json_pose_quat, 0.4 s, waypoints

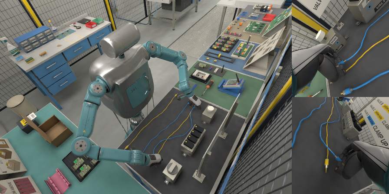R 447 -277 30, 8 -9 -99, 54 84 -4, 0, tips 18 35 106, 20 56 107, 6 45 63. L 434 258 29, -8 13 -99, -100 -7 7, 0, tips 18 -36 105, 19 -56 108, 6 -44 63. Base. Camera 712 -499 1056, -49 46 -74, 77 62 -13
{"right": {"position": [0.447, -0.277, 0.030], "rotation": [0.050, 0.278, 0.959, -0.034], "gripper": 0.000, "thumb": [0.018, 0.035, 0.106], "index": [0.020, 0.056, 0.107], "middle": [0.006, 0.045, 0.063]}, "left": {"position": [0.434, 0.258, 0.029], "rotation": [0.020, -0.727, 0.683, 0.071], "gripper": 0.000, "thumb": [0.018, -0.036, 0.105], "index": [0.019, -0.056, 0.108], "middle": [0.006, -0.044, 0.063]}, "base": [0.000, 0.000, 0.000]}

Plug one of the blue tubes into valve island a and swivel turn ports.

{"right": {"position": [0.448, -0.257, 0.033], "rotation": [0.031, 0.178, 0.983, -0.019], "thumb": [0.019, 0.043, 0.102], "index": [0.020, 0.048, 0.103], "middle": [0.006, 0.044, 0.062]}, "left": {"position": [0.441, 0.186, 0.034], "rotation": [0.011, -0.489, 0.871, 0.045], "thumb": [0.020, -0.051, 0.097], "index": [0.022, -0.041, 0.097], "middle": [0.006, -0.044, 0.062]}}
